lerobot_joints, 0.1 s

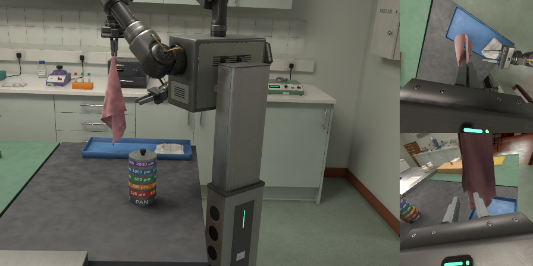R joints 69 24 -97 108 -7 -5 67, 462 118 268, 8 96 -28, 100 -8 0, 32. L joints 138 20 -124 93 -74 44 136, 531 211 487, 0 0 -100, -33 -94 0, 3. Torso joints 896. Base. Camera -1247 1080 743, 75 -59 -30, -60 -80 5
{"right_j1.pos": 68.9, "right_j2.pos": 23.5, "right_j3.pos": -96.6, "right_j4.pos": 107.6, "right_j5.pos": -6.8, "right_j6.pos": -4.6, "right_j7.pos": 67.5, "right_grip.pos": 29, "left_j1.pos": 137.5, "left_j2.pos": 19.6, "left_j3.pos": -124.3, "left_j4.pos": 92.6, "left_j5.pos": -73.6, "left_j6.pos": 43.5, "left_j7.pos": 136.2, "left_grip.pos": 2, "t1.pos": 896.4, "forward.pos": 0.0, "left.pos": 0.0, "turn_left.pos": 0.0}

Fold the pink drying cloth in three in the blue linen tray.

{"right_j1.pos": 68.9, "right_j2.pos": 23.5, "right_j3.pos": -96.6, "right_j4.pos": 107.7, "right_j5.pos": -6.8, "right_j6.pos": -4.6, "right_j7.pos": 67.5, "right_grip.pos": 29, "left_j1.pos": 137.6, "left_j2.pos": 19.6, "left_j3.pos": -124.3, "left_j4.pos": 92.6, "left_j5.pos": -73.7, "left_j6.pos": 43.5, "left_j7.pos": 136.2, "left_grip.pos": 4, "t1.pos": 896.4, "forward.pos": 0.1, "left.pos": 0.0, "turn_left.pos": 0.0}
